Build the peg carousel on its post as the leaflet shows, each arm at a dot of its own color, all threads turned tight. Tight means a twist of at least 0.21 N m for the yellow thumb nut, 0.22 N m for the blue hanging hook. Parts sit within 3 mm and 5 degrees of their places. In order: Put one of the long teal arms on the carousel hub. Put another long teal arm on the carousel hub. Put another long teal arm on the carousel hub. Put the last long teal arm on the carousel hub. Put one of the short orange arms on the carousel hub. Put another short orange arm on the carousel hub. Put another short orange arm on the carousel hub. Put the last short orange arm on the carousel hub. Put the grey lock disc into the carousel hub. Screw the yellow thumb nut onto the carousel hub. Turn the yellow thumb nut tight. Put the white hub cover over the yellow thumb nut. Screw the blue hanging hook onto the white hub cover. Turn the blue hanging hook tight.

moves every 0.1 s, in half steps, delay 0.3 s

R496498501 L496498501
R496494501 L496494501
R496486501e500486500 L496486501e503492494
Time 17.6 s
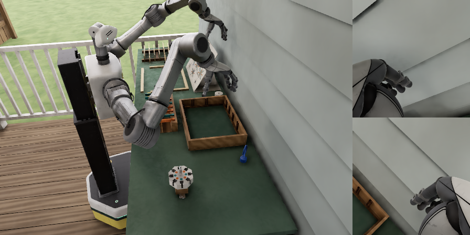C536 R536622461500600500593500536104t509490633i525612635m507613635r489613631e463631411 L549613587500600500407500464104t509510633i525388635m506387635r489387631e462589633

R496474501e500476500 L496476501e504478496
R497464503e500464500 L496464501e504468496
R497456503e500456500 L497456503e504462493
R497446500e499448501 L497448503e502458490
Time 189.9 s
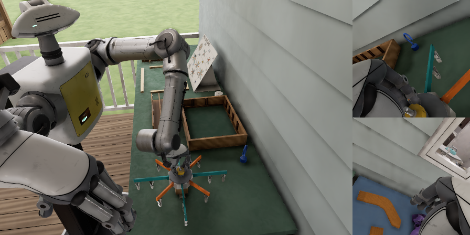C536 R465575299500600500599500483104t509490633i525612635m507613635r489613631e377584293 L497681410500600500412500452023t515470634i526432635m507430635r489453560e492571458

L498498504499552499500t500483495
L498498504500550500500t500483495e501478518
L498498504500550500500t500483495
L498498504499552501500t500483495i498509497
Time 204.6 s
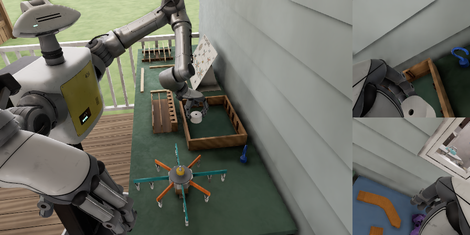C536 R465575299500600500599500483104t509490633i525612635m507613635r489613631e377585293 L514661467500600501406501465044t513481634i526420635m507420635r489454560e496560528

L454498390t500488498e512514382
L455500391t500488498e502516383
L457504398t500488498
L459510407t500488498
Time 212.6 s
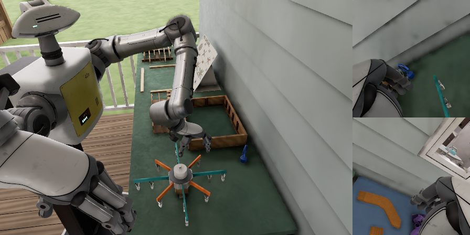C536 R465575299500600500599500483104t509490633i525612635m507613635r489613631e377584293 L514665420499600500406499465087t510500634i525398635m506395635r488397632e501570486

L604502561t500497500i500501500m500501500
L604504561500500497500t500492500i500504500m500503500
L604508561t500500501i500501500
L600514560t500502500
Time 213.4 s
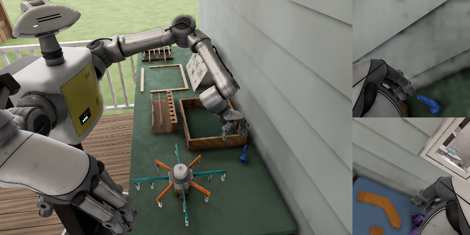C536 R465575299500600500599500483104t509490633i525612635m507613635r489613631e377585293 L556669444499600501406499465068t512490634i525407636m506406635r489405631e504577507

L499524501
hold
hold
hold
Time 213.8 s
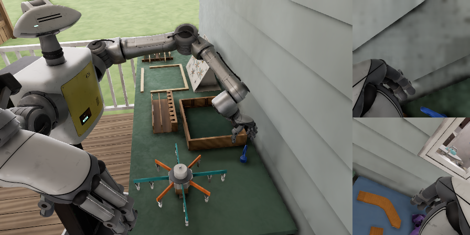C536 R465575299500600500599500483104t509490633i525612635m507613635r489613631e377585293 L566679450499600501406499465069t512492634i525406636m506406635r489405631e505585508

L513506499499502499500
L526518495
L521542496
L510566499
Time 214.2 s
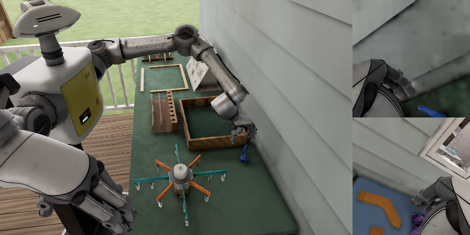C536 R465575299500600500599500483104t509490633i525612635m507613635r489613631e377585293 L566680450499600501406500465069t512492634i525406636m506406635r489405631e506586508

L501578501
L497576503
L497560503
L496542501
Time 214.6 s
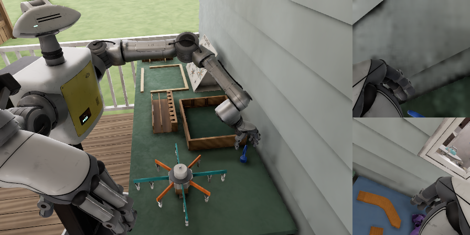C536 R465575299500600500599500483104t509490633i525612635m507613635r489613631e377585293 L571690448499600500406500466069t512492634i525406636m506406635r489405631e506594504

L497530503
L497522503499500499500
L497512503
hold
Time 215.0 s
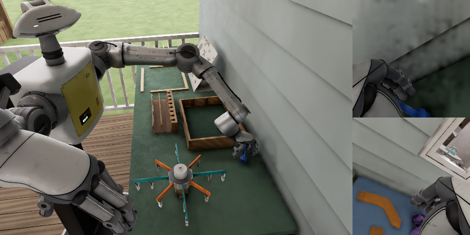C536 R465575299500600500599500483104t509490633i525612635m507613635r489613631e377585293 L571703448499600500406500466069t512492634i525406636m506406635r489405631e506604500

hold
hold
Lt501496500i500503500m500503500r500503500
Lt501495500i500504500m500505500r500505500
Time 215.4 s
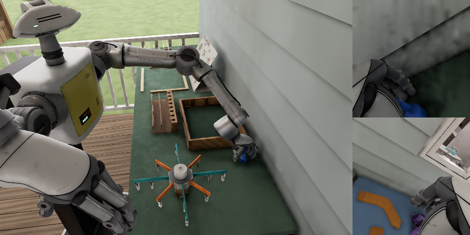C536 R465575299500600500599500483104t509490633i525612635m507613635r489613631e377585293 L570707448500600500406500466069t512492634i525406636m506406635r489405631e506606500

L499498501t501495500i500504500m500505500r500505500
Lt501496500i500505500m500505500r500505500
Lt501496500i500505500m500505500r500505500
Lt501496500i500505500m500505500r500505500
Lt501496500i500505500m500505500r500505500
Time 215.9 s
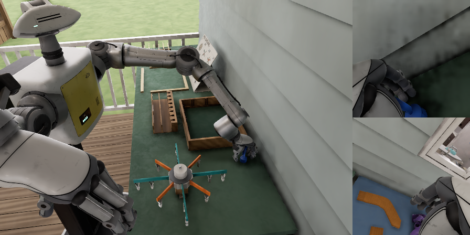C536 R465575299500600500599500483104t509490633i525612635m507613635r489613631e377585293 L570707448500600500406500466060t513487634i525411636m506411635r489410631e506606500

Li500505500m500505500r500505500
Lt501497500i500505500m500505500r500505500
Lt500497500i500506500m501505500r500505500
Lt501497500i500506500m501505500r500505500
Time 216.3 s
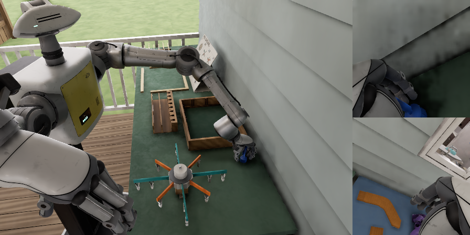C536 R465575299500600500599500483104t509490633i525612635m507613635r489613631e377585293 L570707448500600500406500466048t513482634i525417636m506417635r489417631e506606500

Lt501497500i500506500m500505500r500505500
Lt501496500i500506500m500505500r500505500
Li500506500m500505500r500505500
Lt501497501i500506500m500505500r500505500
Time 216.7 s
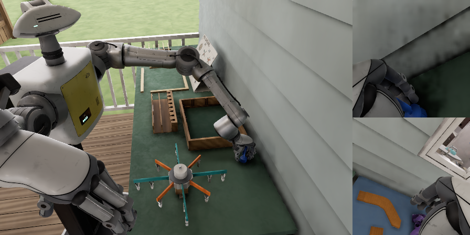C536 R465575299500600500599500483104t509490633i525612635m507613635r489613631e377585293 L570707448500600500406500466038t514478634i525425636m507424635r489424631e506606500

Lt501497501i500506500m500505500r500505500
Lt501496500i500506500m500505500r500505500
Lt500499500i500501500m500505500r500505500
Lm500502500r500505500
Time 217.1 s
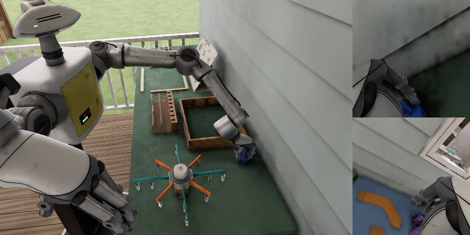C536 R465575299500600500599500483104t509490633i525612635m507613635r489613631e377585293 L570707448500600500406500466027t514474634i525432636m507431635r489430631e506606500

Lt501493498i499505498r500506500
Lt501488498i499508498m500501499
Lt501489498i499507498
L499492501t501490498m500502498
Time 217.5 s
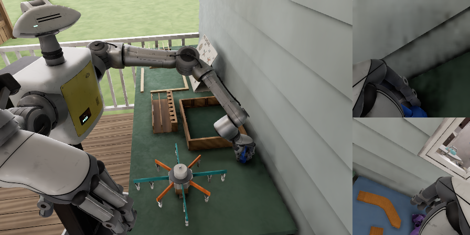C536 R465575299500600500599500483104t509490633i525612635m507613635r489613631e377585293 L570707448500600500406500466024t514474634i525434636m507434636r489438632e506606500

L499480501t501490498m500503499
L497468503t501490498
L497458503t501490498
L497444503500490500500t501489498i499507498
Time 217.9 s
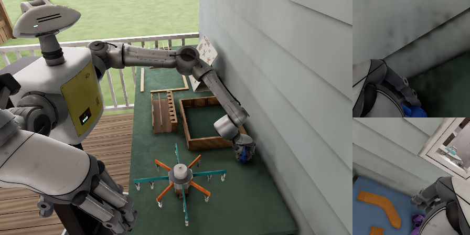C536 R465575299500600500599500483104t509490633i525612635m507613635r489613631e377585293 L571706448500600500406500466023t515473634i525435636m507433635r489440631e506606500

L499430501500472500500t501489498
L499428501500456500500t501488498
L499432501501442501500t501488497i499508497m499504498
L499438501501436501500t501487497
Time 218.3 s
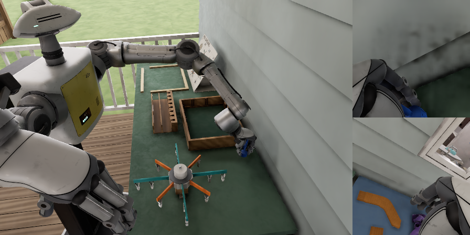C536 R465575299500600500599500483104t509490633i525612635m507613635r489613631e377585293 L570693449501600499410500457022t515472634i525435636m507433636r489440631e506597501

L497440500501434501500t501487497
L493442498501432501500t501487497
L485444495500434500500t501487497
L476448489500434500500t501487497
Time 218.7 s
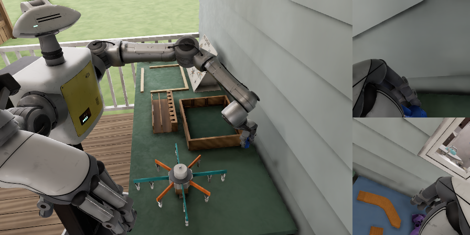C536 R465575299500600500599500483104t509490633i525612635m507613635r489613631e377585293 L571679448500600500438500421022t515472634i525435636m506433635r489440631e506593492

L469454485501434501500t501487497
L460462480501432501500t500487497
L453472476501432501500t500487497
L448482474501434501500t500487497
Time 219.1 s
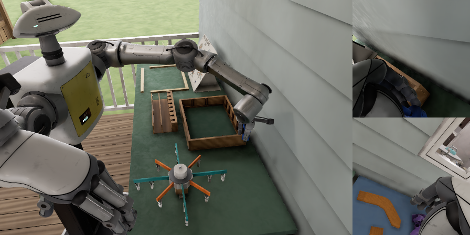C536 R465575299500600500599500483104t509490633i525612635m507613635r489613631e377585293 L567669446501600499478499402022t515472634i525435636m506433635r489440631e504593483

L447490476501434501500t500487497
L447496476500436500500t500487497
L448498477500440500500t500487497
L450498481500442503500t500487497
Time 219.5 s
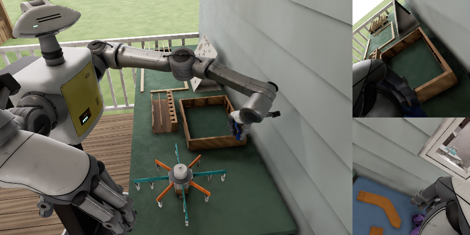C536 R465575299500600500599500483104t509490633i525612635m507613635r489613631e377585293 L558664440500600500529500404022t515472634i525435636m506433635r489440631e501597471

L450496479499440501500t500487497e499500490
L447498476499436501500t500487497e502496511
L446500477499434501500t500487497e512496530
L446500477499434501500t500487497
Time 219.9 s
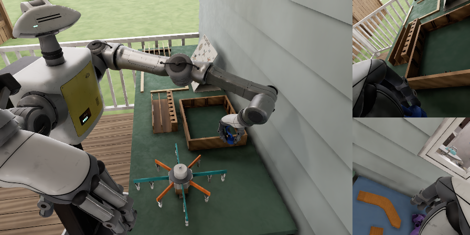C536 R465575299500600500599500483104t509490633i525612635m507613635r489613631e377585293 L548664434500600501568500427022t515472634i525435636m506433635r489440631e499600465

L446498477497432500500t500487497
L444498476496432501500t500487497
L446496474497432503500t500487497
L446496474497432503500t500487497
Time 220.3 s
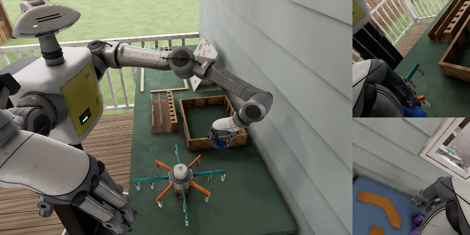C536 R465575299500600500599500483104t509490633i525612635m507613635r489613631e377585293 L536664427501600501597499475022t515472634i525435636m506433635r489440631e503594476

L446498471497434503500t500487497
L447498473496434501500t500487497
L447498473496432501500t499487497
L447498476496432501500t499487497
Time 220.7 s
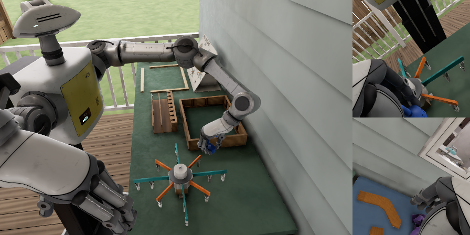C536 R465575299500600500599500483104t509490633i525612635m507613635r489613631e377585293 L526664421501600501598499519022t515472634i525435636m506433635r489440631e505591487

L446500474496432501500t499487497e498476548
L447502473499434501500t499487497
L446506471499438501500t499487497
L447512473496448501500t499487497m501504499
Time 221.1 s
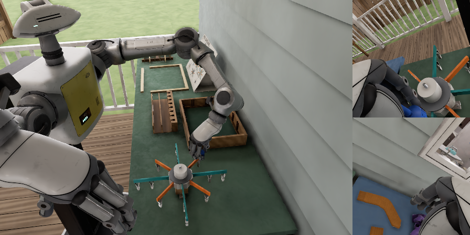C536 R465575299500600500599500483104t509490633i525612635m507613635r489613631e377585293 L515664415501600501577499564022t515472634i525435636m506433635r489440631e506587501

L460520480497470500500t499487497
L472526488497490500500t499487497
L486516494t499487497
Lt499487497
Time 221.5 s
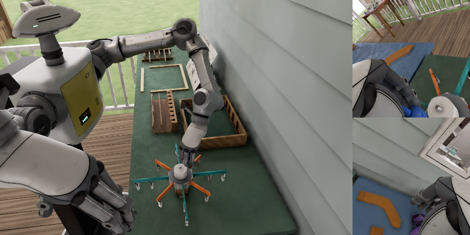C536 R465575299500600500599500483104t509490633i525612635m507613635r489613631e377585293 L503667408500600501543499590022t515472634i525435636m507433636r489440631e505579505

Lt499487497m499504498
Lt499487497
L493500504t499487497
L483502511t499487497
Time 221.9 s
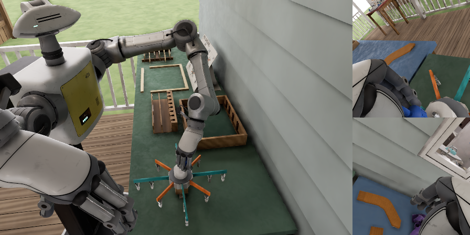C536 R465575299500600500599500483104t509490633i525612635m507613635r489613631e377585293 L501669407500600500542500591022t515472634i525435636m507433636r489440631e505580504

L474502516499500499500t499487497
L474506516t499487497
L481510512t499487497
L490508507t499487497
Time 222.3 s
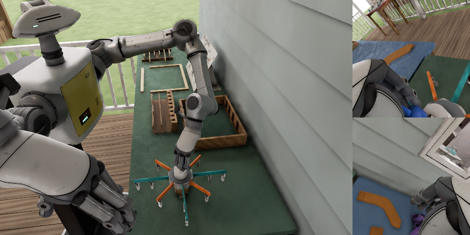C536 R465575299500600500599500483104t509490633i525612635m507613635r489613631e377585293 L499670408500600500542500591022t515472634i525435636m506433635r489440631e505580505

L496506504t499487497
L499506501t499487497
L499504501t499487497
Lt499487497
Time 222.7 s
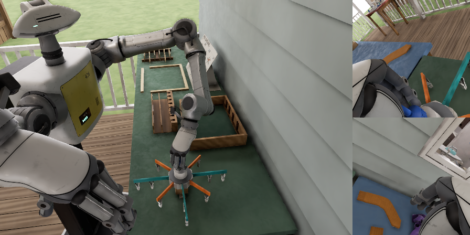C536 R465575299500600500599500483104t509490633i525612635m507613635r489613631e377585293 L496671410501600499542500591022t515472634i525435636m506433635r489440631e505579507

Lt499487497
Lt499487497
Lt499487497
Lt499487497
L497502503t499487497
L497504503t499487497
L498504504t499487497
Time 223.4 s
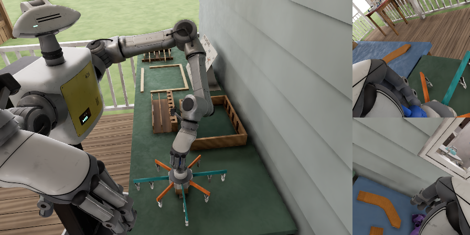C536 R465575299500600500599500483104t509490633i525612635m507613635r489613631e377585293 L496672410500600499542500591022t515472634i525435636m506433635r489440631e505580506

L500504503t499487497
Lt499487497
L497500503499504499500t498487497
L497498503500520500500t498487497
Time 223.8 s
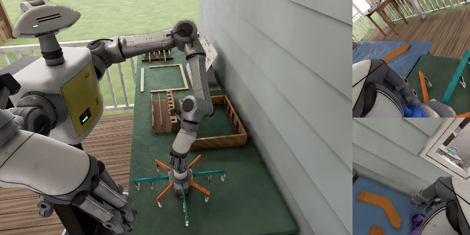C536 R465575299500600500599500483104t509490633i525612635m507613635r489613631e377585293 L496674410500600499542500591022t515472634i525435636m506433635r489440631e505581506

L499498501501540501500t498487497i499507498
L499498501501562501500t498487496
L498498504500578500500t498487497
L497500506500592500500t498488497i498508498
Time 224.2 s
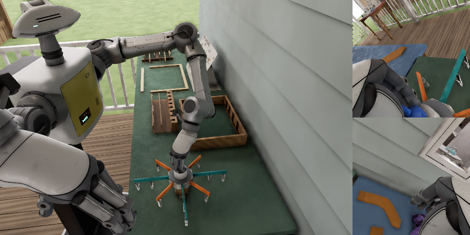C536 R465575299500600500599500483104t509490633i525612635m507613635r489613631e377585293 L496674410500600499552500585022t515472634i525435636m506433635r489440631e505583506

L497498506501604499500t498488497
L498498504501608499500t498488497
L498500504501608499500t498488497
L498500504501608499500t498488497
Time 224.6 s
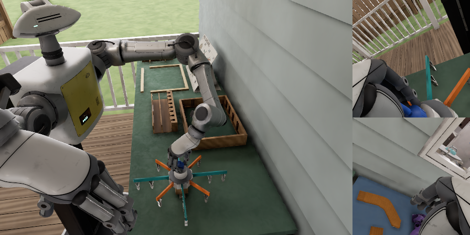C536 R465575299500600500599500483104t509490633i525612635m507613635r489613631e377585293 L496674410500600499592501538022t515472634i525435636m506433635r489440631e506591497

L500498503503608497500t498488497
L500498503503608497500t498488497e466478408
L501500504503608497500t498488497
L501498504500608497500t498487497
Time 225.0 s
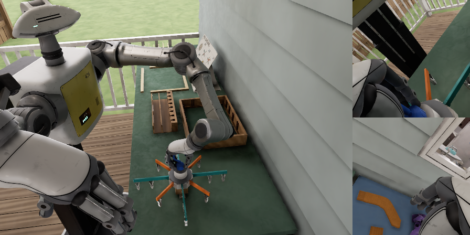C536 R465575299500600500599500483104t509490633i525612635m507613635r489613631e377585293 L496674411499600498591500458022t515472634i525435636m506433635r489440631e503593476

L501498504500606497500t498487497
L501498504502604496500t498487497
L501498501500600497500t497487497
L500498500501588499500t497487497e481456480
